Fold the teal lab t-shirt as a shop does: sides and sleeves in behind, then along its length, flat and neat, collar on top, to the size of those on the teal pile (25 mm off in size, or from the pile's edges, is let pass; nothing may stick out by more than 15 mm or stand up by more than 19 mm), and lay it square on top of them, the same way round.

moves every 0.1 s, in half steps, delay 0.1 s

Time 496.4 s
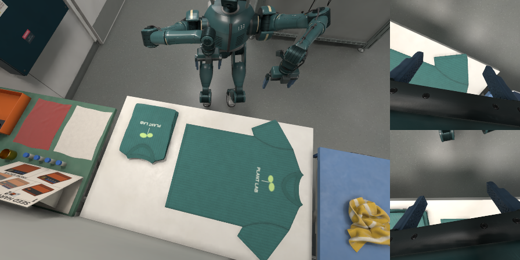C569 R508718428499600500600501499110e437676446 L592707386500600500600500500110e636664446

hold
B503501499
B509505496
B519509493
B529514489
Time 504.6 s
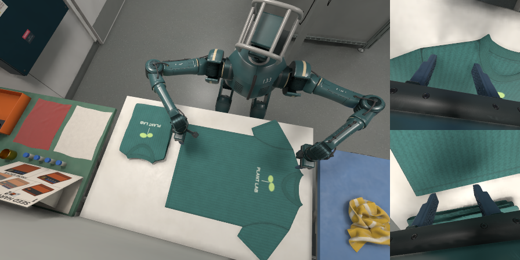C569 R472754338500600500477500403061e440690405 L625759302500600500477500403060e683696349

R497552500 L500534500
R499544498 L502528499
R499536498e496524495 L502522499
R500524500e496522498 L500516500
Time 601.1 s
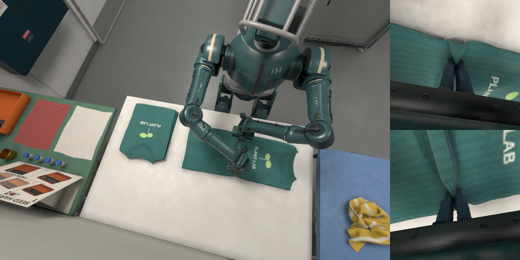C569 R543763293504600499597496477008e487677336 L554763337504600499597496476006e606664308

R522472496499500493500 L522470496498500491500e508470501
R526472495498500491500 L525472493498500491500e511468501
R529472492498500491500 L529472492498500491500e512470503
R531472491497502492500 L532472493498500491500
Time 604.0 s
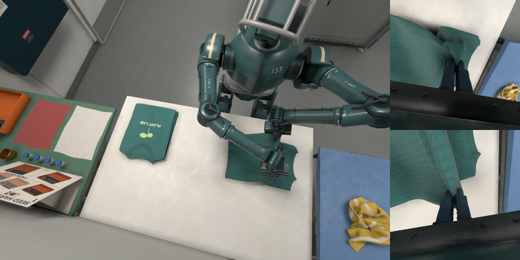C569 R583727283532594492592467478008e507668333 L594728328532595492592468478005e639636317

R510456497 L510454497
R508452497 L506452498e521474524
R505450496 L505450496e520474525
R503448495 L503448495
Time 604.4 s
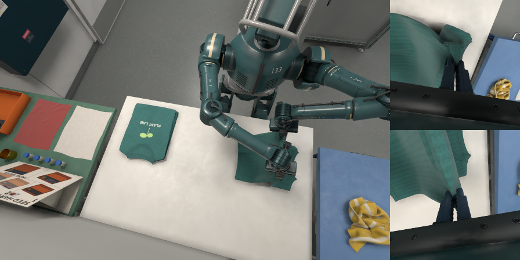C569 R586717282534594492591466478008e509663333 L597717327533594492591466478005e646630323

R502446493 L502446493
R501446492 L501446492
R499446493 L499448493
R499448493 L499450493
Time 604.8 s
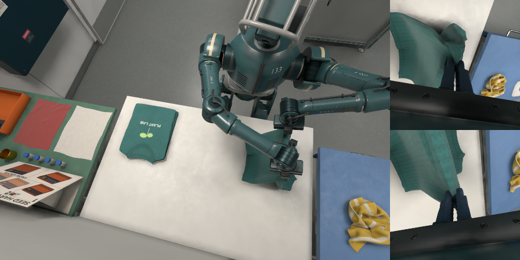C569 R586707281534594492591465478008e511659334 L597707325533594492591466478005e649628326

R499452493 L498452494
R495454494 L496454495
R491456495 L493456495e500482516
R488458494 L488458494e494480515
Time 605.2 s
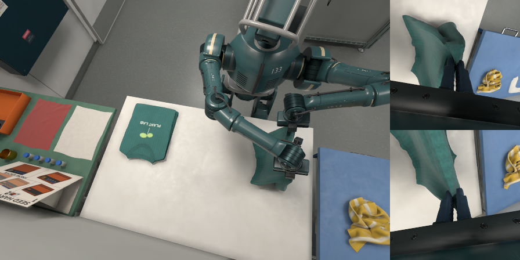C569 R586697279534594492591466478008e514655335 L597697324533594492591466478005e651625329

R486460495 L486460495e490482510
R485460497 L485460497
R482462496 L482462496
R479464496 L480466498
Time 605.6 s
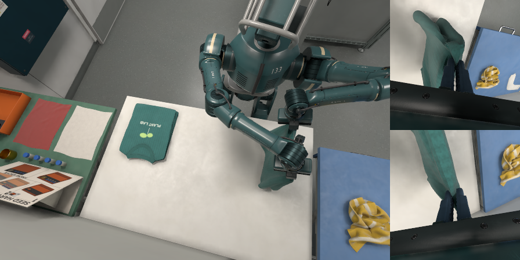C569 R583688279534594492591465478008e514651336 L594688323533594492591466478005e650621332

R479466496 L479466496
R479468496 L480468498
R479470496 L480470498
R480472498 L480472498
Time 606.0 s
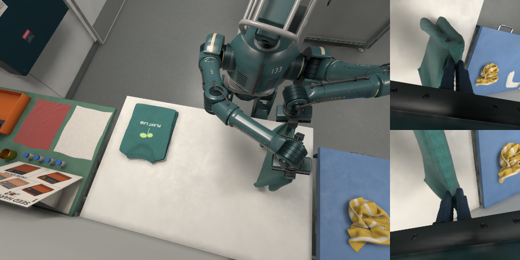C569 R579681278534594492591465478008e513647337 L590681322534594492591466478005e646619332

R483476498 L482476499
R490486497 L489486499
R497494500
hold
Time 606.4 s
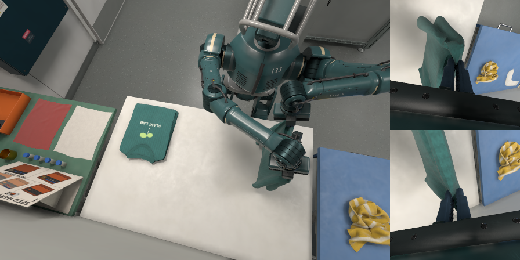C569 R575676277534594492591465478008e512645337 L586676322534594492591466478005e643617333

L501500502
hold
hold
hold
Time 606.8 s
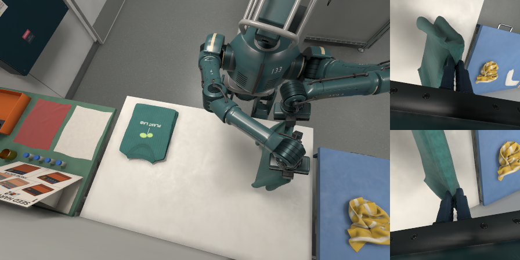C569 R576676277534594492591465478008e512645337 L586676322534594492591466478005e643617333

hold
hold
hold
hold
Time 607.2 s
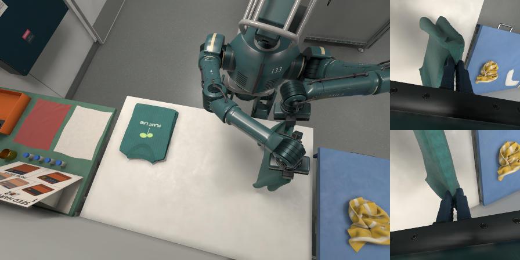C569 R576676277534594492591465478008e512645337 L586676322534594492591466478005e643617333

hold
hold
hold
hold
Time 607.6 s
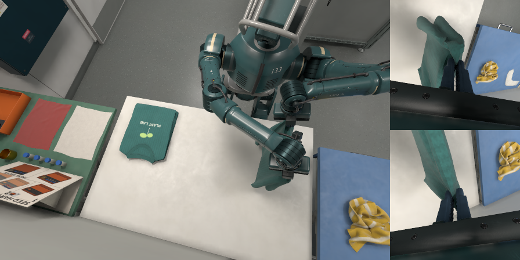C569 R576676277534594492591465478008e512645337 L586676322534594492591466478005e643617333

hold
hold
hold
hold
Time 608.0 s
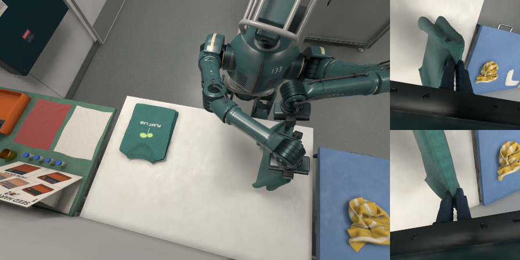C569 R576676277534594492591465478008e512645337 L586676322534594492591466478005e643617333

hold
hold
hold
hold
